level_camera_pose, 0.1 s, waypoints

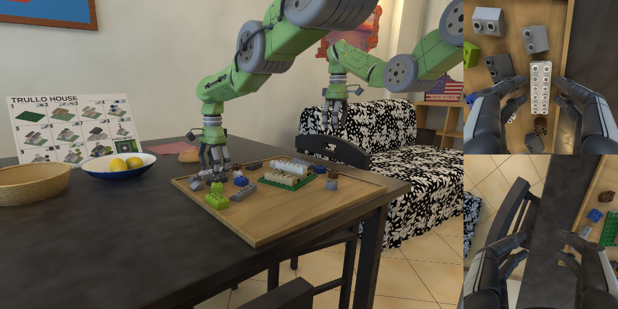R 387 152 1000, 1 100 0, -65 0 -76, 45, tips 18 -30 147, 18 31 147, -18 31 146, -18 -30 146. L -61 274 829, 0 100 0, -55 0 83, 44, tips 18 30 147, 18 -30 146, -18 -30 146, -18 30 146. Base. Camera 303, 0 26 97, 100 1 0
R597538500501600500435500424045t500500500i500500500m500500500r500500500 L485569457500600500445500583044t500500500i500500500m500500500r500500500 B500500500

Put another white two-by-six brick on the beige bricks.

R597538500501600500435501424045i500500499m500500499r500500499 L485569457500600500443500582023t500488500i500512500m500512500r500488500
